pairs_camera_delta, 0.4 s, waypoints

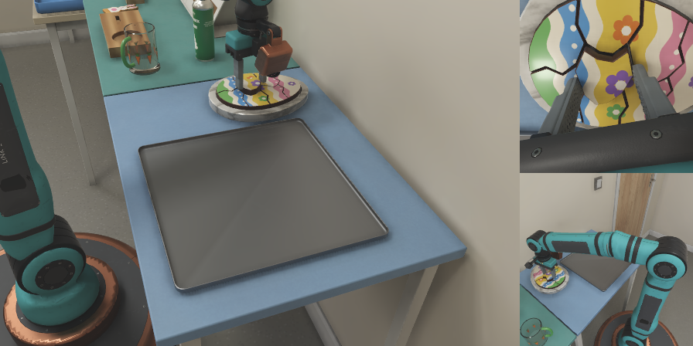R -21 -221 1109, -3 77 63, 84 -33 44, 54. Camera 589, 3 -77 -64

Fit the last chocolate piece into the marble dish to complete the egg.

position x=-1 y=+6 z=+6 grip=-4
